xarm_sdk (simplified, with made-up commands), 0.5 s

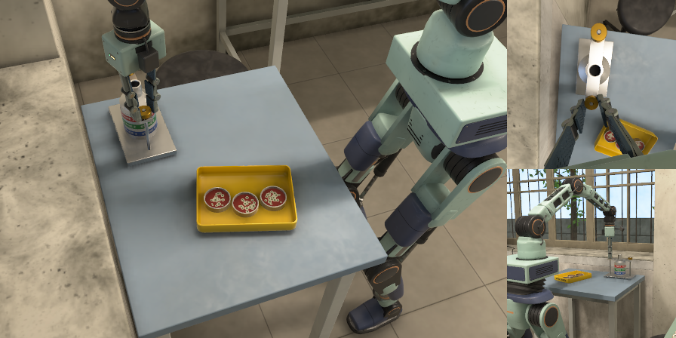R 650 -104 146, 0 -1 -100, -91 -41 0, 28. Base. Camera 733 699 929, -24 -58 -78, -95 32 5
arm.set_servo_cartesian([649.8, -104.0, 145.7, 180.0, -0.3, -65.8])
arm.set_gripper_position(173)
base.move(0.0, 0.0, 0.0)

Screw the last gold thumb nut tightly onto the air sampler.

arm.set_servo_cartesian([649.8, -104.1, 145.8, 180.2, -0.1, -91.2])
arm.set_gripper_position(125)
base.move(-0.1, 0.1, 0.0)
